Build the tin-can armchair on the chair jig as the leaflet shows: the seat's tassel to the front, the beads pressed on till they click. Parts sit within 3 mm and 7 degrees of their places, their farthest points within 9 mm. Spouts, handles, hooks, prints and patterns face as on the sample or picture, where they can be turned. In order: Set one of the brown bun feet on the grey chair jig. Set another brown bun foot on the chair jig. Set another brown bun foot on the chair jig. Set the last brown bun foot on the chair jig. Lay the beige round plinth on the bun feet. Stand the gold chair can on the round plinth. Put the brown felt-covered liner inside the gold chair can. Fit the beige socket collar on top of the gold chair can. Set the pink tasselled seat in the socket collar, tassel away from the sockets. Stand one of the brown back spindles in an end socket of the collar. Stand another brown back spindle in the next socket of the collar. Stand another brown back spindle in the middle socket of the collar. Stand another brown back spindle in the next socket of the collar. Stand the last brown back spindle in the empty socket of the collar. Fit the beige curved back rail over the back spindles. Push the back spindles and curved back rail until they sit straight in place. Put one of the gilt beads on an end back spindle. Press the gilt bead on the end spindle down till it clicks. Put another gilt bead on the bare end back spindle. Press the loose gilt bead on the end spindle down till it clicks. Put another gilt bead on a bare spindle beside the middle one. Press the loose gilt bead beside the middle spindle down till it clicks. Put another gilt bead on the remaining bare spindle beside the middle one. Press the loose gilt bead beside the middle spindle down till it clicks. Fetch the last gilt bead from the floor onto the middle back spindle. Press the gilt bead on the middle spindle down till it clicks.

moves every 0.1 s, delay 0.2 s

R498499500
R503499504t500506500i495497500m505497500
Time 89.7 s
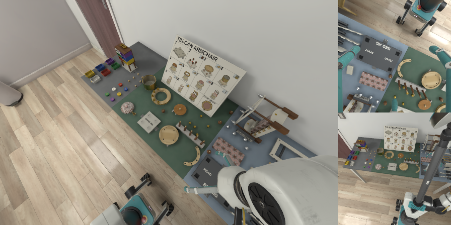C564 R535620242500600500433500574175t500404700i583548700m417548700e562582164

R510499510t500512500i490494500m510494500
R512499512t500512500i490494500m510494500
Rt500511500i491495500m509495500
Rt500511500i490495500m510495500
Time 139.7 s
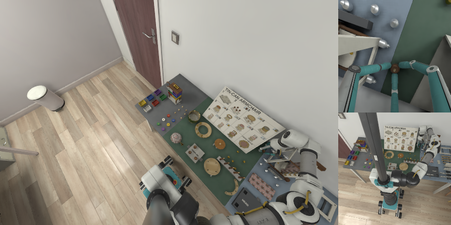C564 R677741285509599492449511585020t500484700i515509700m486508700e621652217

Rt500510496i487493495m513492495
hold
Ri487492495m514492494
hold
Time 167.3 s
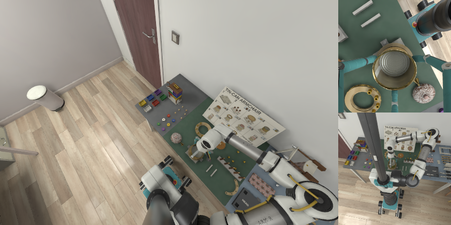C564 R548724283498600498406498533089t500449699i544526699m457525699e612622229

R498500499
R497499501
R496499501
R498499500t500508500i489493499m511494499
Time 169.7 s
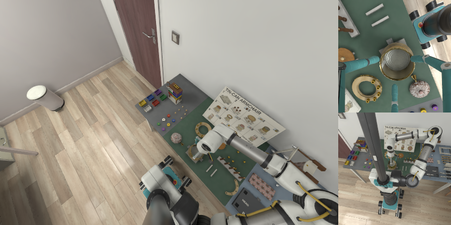C564 R550713282504600504403503522081t500454699i541524699m459524699e611615224

R531509496502484494500t500512500i490494500m510494500e510508476
R531510498502484494500t500512500i489494500m510494500e509507476
R531511500502485493500t500505500i489494500m510494500
R531510503502485493500t500505500i496498500m504498500
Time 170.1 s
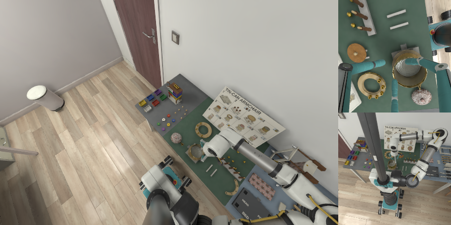C564 R560714281509599508400509504051t500470699i529516700m472516699e614617215

R531511505502485493500t500501500
R530511508502485492500t500506499i495497499m505497499
R529511510502485492500t500501500i498499500m502499500
R528510513501485492500t500503499i496498499m504498499
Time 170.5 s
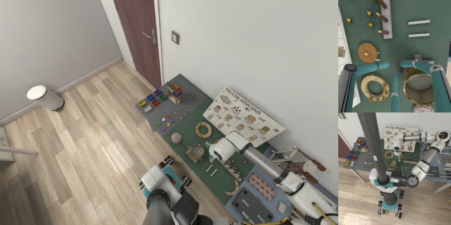C564 R572718282515598513402516485033t500478699i521512700m480512699e616619208

R527510515501485492500t500498501i501501501m499500501
R526511517501485492500i501500500e502505499
R525511518501485492500e501504501
R523510520501485491500e501504504
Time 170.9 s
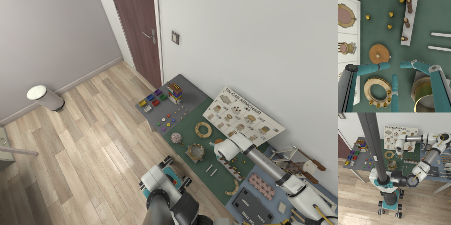C564 R583722286521596518409525468026t500481699i517510699m483510699e618623206

R521510521500486491500
R519510520500487492500
R515510517500488493500
R510511513500491494500
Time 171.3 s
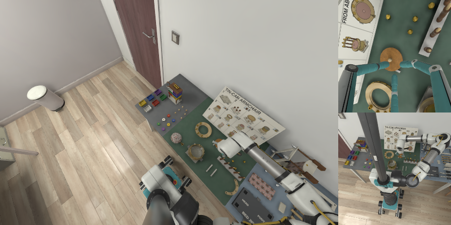C564 R593727294527593523420535451029t500479700i518510699m482510700e618624210

R506511508500493495500
R503509505500495496500
R501506502
R499503500500498499500
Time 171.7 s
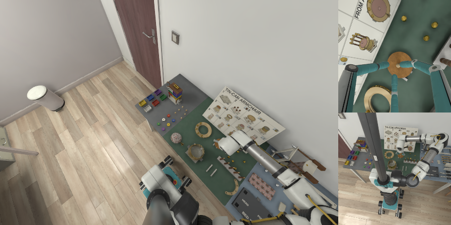C564 R597730298530592525428539443029t500479700i518510699m482510700e618626212

hold
hold
hold
R498504501
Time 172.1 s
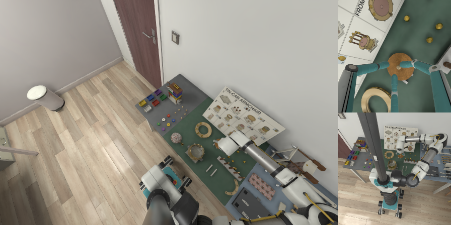C564 R598732299531591526431541440029t500479700i518510699m482510700e618627212

R498510501
R498516501
R498517500
R498516500e501508505
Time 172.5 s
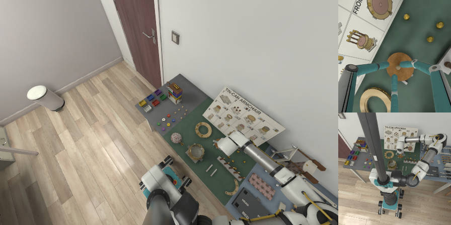C564 R598734299531591526431541440029t500479700i518510699m482510700e619628213

R498512500
hold
Rm500501500
Ri500501501
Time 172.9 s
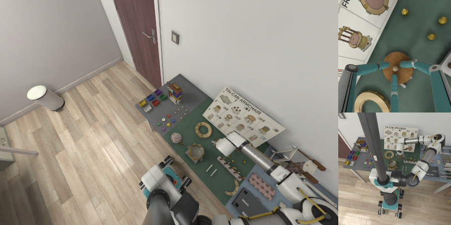C564 R597740299531591526431541440028t500479700i518510699m482509699e619631215

R499501500t500504500i498500501m503500501
Rt500509500i494498501m507497501
Rt500504499i498500500m501501500
Rt500506498i492497498m507497498
Rt500509497i488494496m511495496
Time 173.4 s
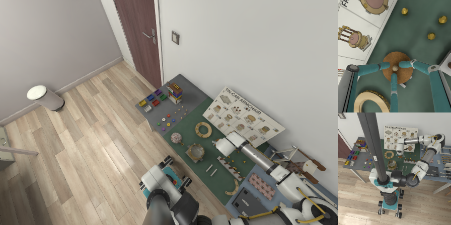C564 R598740299531591527431541440022t500483700i516508699m485507700e619631216

hold
hold
hold
Rm508496497
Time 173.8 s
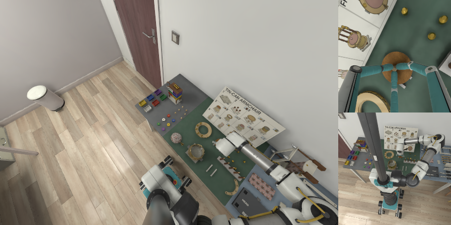C564 R598740299531591526431541440008t500490698i510505698m491504698e619631216

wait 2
R499492500
R498484499
R492471498499500502500
R484461496496500504500
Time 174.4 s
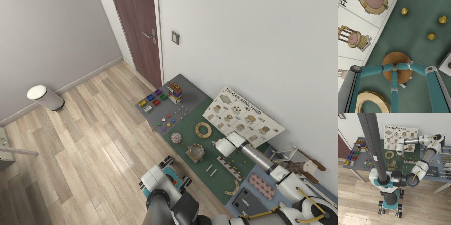C564 R597740299531591526431541440008t500490698i510505698m491504698e619631215

R473458493494500507500e494478493
R463461490493500508500e493480498
R454466487493500508500e493484503
R450470486493500508500e493486506
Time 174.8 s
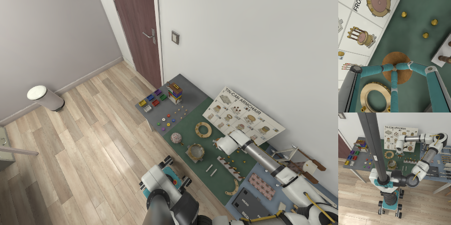C564 R593729298527593523429536439008t500490698i510505698m491504698e618625213

R448473485492500508500e493487509
R447476485492500509500e492488511
R447478485492500509500e492491513
R448480485493500508500
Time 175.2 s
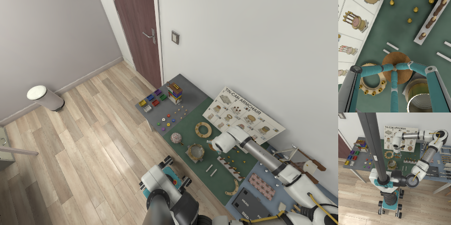C564 R576718292518597515426524437008t500490698i510505698m491504698e615618215

R451483486493500508500
R457487488494500507500
R468494491496500505500i492497497m508497497
R478500494497500504500
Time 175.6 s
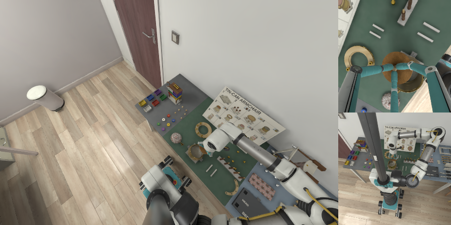C564 R557711286508599507425511435008t500490698i510505698m491504698e611615221

hold
hold
R498500500
hold
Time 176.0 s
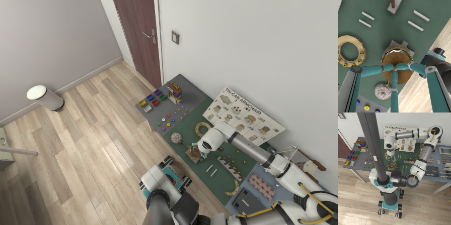C564 R549710283503600503424504435008t500490698i509505698m491505698e610615224

hold
R498506500
R498512500
R498519500
R498523500
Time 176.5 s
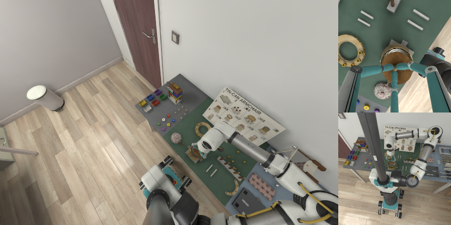C564 R548710283502600502424503435008t500490698i509505698m491505698e610615225

R498524500
R499524500
R501522501e502510505
R502520502
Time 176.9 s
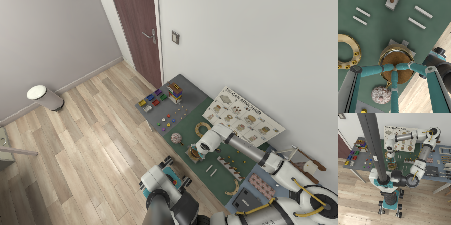C564 R548718283502600502424503435008t500490698i509505698m491505698e611619228

R501516502
R500512501t500503499i494497498m506498498
R499507501t500501500i498499500m502499500
Rt500499500i501500500m499500500
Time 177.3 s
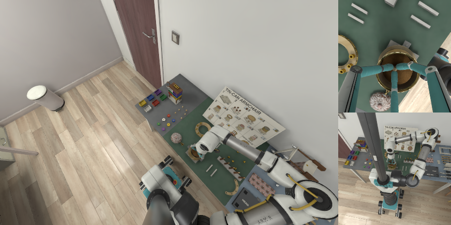C564 R549726284503600502424503435008t500490698i509505698m491505698e611622230

Ri501500500m499500500
hold
hold
hold
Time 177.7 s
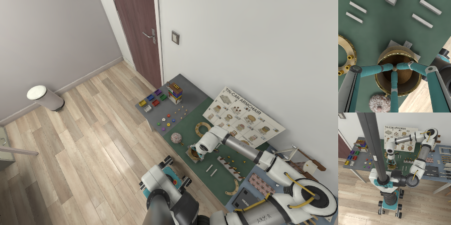C564 R549728284502600502424503435011t500489698i511506698m489505699e611624231

R498497500t500498500i501501500m499501500
R498495500
R498491500
R499487500t500497500i502501500m498502500
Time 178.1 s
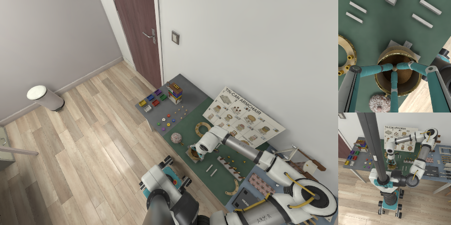C564 R549728284502600502424503435011t500488698i511506698m489505699e611623231

R499481500t500497501i502501501m497502501
R499478500t500497501i502501501
R499477500i502501501
R498480500
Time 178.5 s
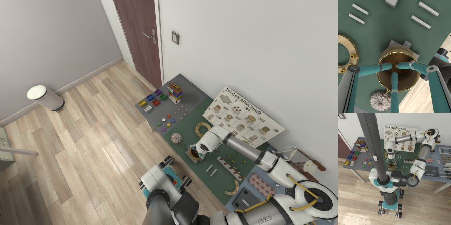C564 R549724284502600502424503435017t500485698i513507699m487507699e611622229

R498486500t500499500
hold
hold
R499499500m499501500
